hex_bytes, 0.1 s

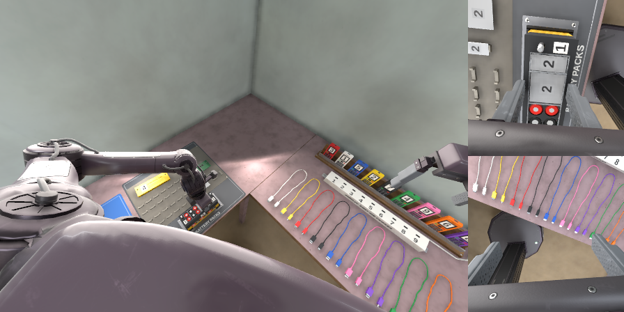R 429 353 156, 0 100 0, 94 0 -34, 110. L -138 718 259, 0 100 0, 67 0 -74, 50. Base. Head 20 54. Camera 1609, 0 81 58, 100 0 0

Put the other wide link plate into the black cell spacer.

8008008008008008000007F97FF765800800800802800800800800800
